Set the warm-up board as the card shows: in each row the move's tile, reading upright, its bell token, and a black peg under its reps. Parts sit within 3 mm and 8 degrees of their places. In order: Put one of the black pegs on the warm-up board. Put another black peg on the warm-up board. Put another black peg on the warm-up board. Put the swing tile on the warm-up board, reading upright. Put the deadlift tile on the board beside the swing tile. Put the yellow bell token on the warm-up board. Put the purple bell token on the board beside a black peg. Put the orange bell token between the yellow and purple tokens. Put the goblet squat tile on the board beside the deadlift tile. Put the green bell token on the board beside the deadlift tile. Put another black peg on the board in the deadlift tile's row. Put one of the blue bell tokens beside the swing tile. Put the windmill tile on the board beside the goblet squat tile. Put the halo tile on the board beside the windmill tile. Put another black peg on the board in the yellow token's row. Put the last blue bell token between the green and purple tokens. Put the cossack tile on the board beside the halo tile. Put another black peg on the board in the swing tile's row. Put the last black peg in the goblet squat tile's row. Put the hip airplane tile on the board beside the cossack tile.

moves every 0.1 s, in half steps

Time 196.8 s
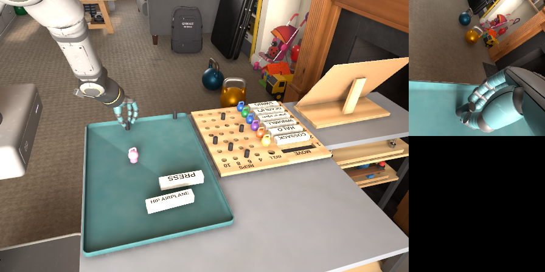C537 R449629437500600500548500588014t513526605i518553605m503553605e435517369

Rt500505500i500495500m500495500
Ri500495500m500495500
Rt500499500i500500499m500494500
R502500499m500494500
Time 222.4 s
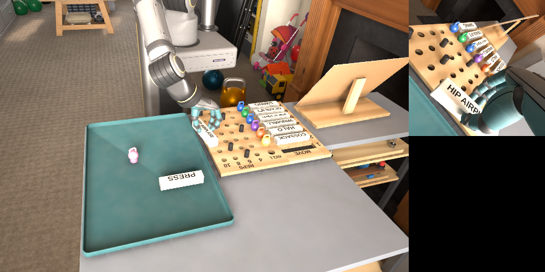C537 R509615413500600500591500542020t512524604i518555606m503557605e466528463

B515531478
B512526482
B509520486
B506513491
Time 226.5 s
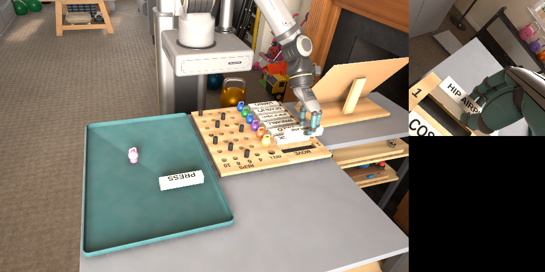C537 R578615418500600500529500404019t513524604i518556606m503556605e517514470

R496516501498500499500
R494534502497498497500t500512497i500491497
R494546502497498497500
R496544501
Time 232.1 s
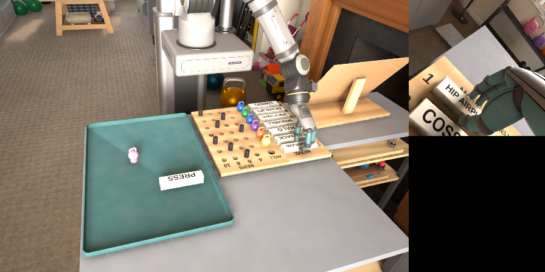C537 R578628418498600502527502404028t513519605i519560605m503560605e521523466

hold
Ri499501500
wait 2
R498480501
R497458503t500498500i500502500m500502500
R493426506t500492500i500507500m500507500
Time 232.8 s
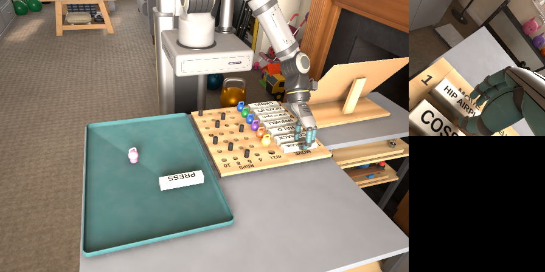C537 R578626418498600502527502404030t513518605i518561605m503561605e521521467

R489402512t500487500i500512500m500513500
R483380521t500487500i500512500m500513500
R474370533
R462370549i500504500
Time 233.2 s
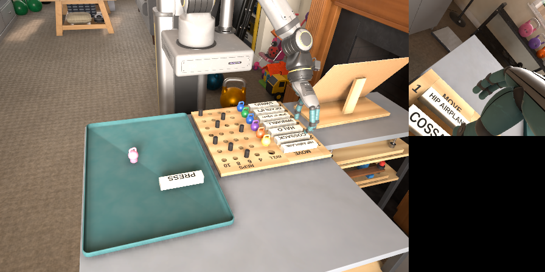C537 R576609421498600502527502404057t513505605i518574606m503575605e515509474

R449378563
R435396579
R427416592
R421448600
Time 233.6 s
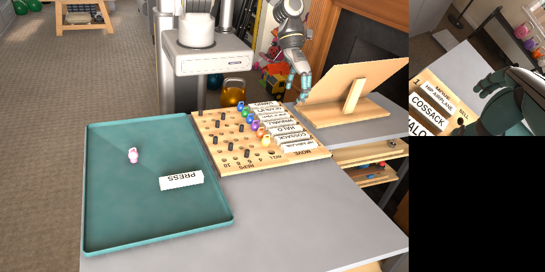C537 R567592432499600501527502404059t513503605i518575606m503576605e507495490

R421476600
R433508584
R449526563
R471528536502500501500
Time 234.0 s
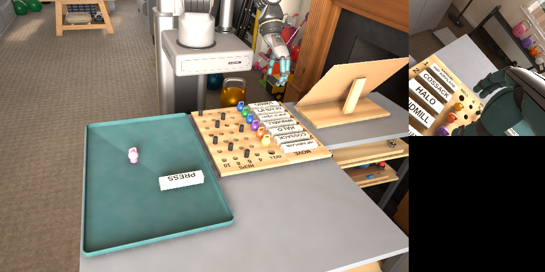C537 R556590446498600501527502404060t513503605i518575606m503576605e505489508

hold
hold
hold
hold
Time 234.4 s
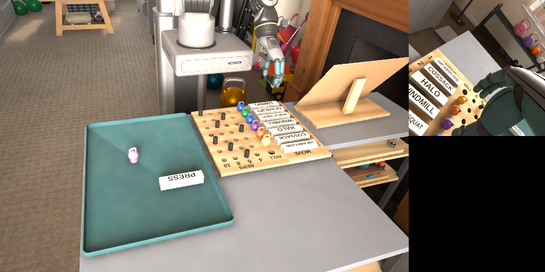C537 R555592448498600502528502404060t513503605i518575606m503576605e505489508

hold
hold
hold
hold
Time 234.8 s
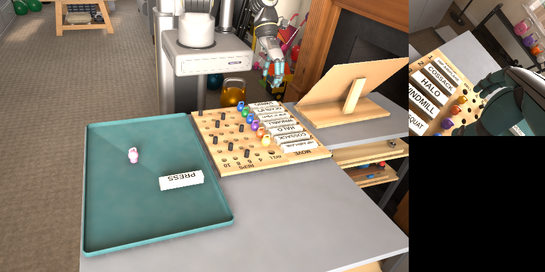C537 R555592448498600502528503404060t513503605i518575606m503576605e505489508

hold
hold
hold
hold
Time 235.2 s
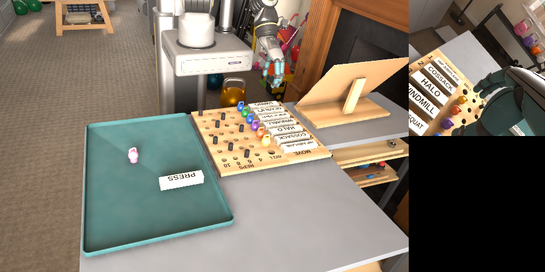C537 R555592448498600502528503404060t513503605i518575606m503576605e505489508

done
